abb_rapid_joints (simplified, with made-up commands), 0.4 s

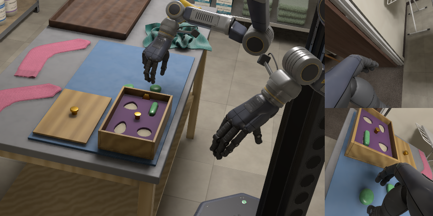R joints 15 -7 29 97 40 -83 -80, 332 -318 73, 0 0 -100, 83 55 0, 53, tips 15 13 125, 23 80 126, 6 81 126, -10 41 66, -22 39 60. L joints 96 40 -76 123 43 -86 6, 397 334 284, 0 0 -100, -100 0 0, 96, tips 15 12 123, 21 -106 124, 4 -106 125, -13 -107 122, -28 -104 102. Torso joints 731. Base. Camera 961 1121 1025, -34 -75 -57, -93 36 8
T_ROB_R: MoveAbsJ [15.4,-7.3,29.0,97.2,39.9,-83.4,-79.8], v10, fine, tool0;
T_ROB_R: g_MoveTo 52.7;
T_ROB_R: Set_thumb [15.1,13.1,124.7];
T_ROB_R: Set_index [23.5,80.5,125.8];
T_ROB_R: Set_middle [6.4,81.1,125.6];
T_ROB_R: Set_ring [-9.8,40.6,65.8];
T_ROB_R: Set_little [-21.6,38.8,59.7];
T_ROB_L: MoveAbsJ [95.7,39.8,-76.3,122.9,43.2,-86.3,6.5], v10, fine, tool0;
T_ROB_L: g_MoveTo 96.0;
T_ROB_L: Set_thumb [15.0,12.0,123.1];
T_ROB_L: Set_index [21.1,-105.7,124.2];
T_ROB_L: Set_middle [4.0,-106.2,125.3];
T_ROB_L: Set_ring [-12.6,-106.9,121.5];
T_ROB_L: Set_little [-28.2,-104.4,102.2];
Set_torso [731.0];
Set_base [0.0,0.0,0.0];

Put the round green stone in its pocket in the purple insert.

T_ROB_R: MoveAbsJ [15.3,-7.7,28.7,95.6,40.0,-81.5,-80.6], v30, fine, tool0;
T_ROB_R: g_MoveTo 52.9;
T_ROB_R: Set_thumb [14.7,12.9,125.1];
T_ROB_R: Set_index [23.5,80.7,125.8];
T_ROB_R: Set_ring [-9.9,40.2,65.4];
T_ROB_R: Set_little [-21.3,38.7,59.7];
Set_base [0.1,0.0,0.0];
